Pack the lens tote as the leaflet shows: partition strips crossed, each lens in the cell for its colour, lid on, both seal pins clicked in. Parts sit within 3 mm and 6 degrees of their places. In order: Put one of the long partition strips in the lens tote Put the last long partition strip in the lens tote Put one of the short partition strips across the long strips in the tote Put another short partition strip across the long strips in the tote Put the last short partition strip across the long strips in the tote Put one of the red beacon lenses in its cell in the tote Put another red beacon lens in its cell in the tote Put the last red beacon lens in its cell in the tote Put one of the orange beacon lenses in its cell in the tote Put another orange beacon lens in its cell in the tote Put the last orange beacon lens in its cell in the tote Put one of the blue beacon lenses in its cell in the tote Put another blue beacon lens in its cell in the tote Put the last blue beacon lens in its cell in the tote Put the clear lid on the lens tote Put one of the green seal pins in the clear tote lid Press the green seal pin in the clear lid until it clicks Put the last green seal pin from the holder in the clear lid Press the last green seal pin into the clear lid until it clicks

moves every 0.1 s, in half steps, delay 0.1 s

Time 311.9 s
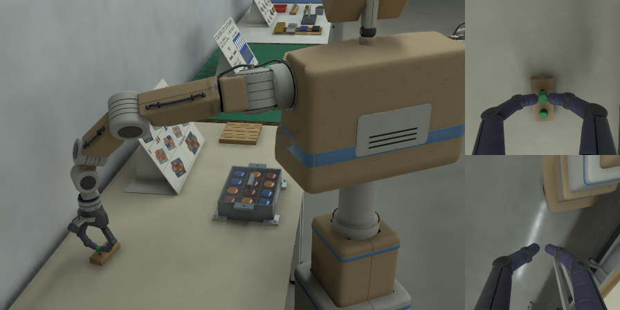C528 R628709634500600500401500487009t500487646i500512646e673610640 L394723543500600500409500541013t500516630i500486630e432615525

L503470499
L503486499
L503492499
hold
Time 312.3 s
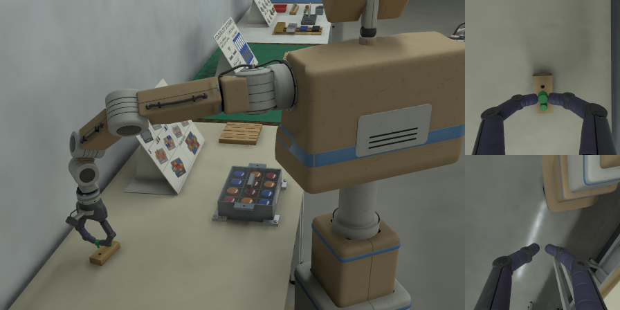C528 R627709634500600500401500487009t500487646i500512646e673610640 L394719543500600500409500541013t500516630i500486630e432613523

hold
hold
L525494517
L548492538
L570488561
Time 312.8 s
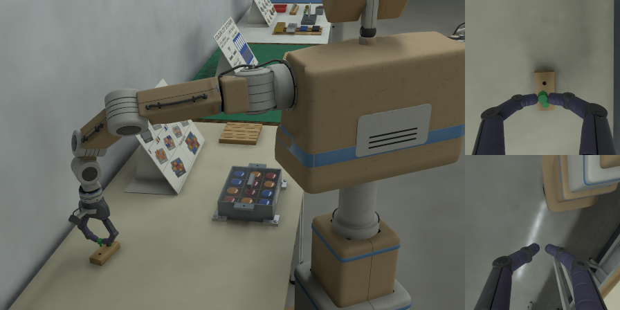C528 R627709634500600500401500487009t500487646i500512646e673610640 L398719547500600500409500541013t500516630i500486630e432612522

L582486572
L590486578
L592486579503502499500
L590488578
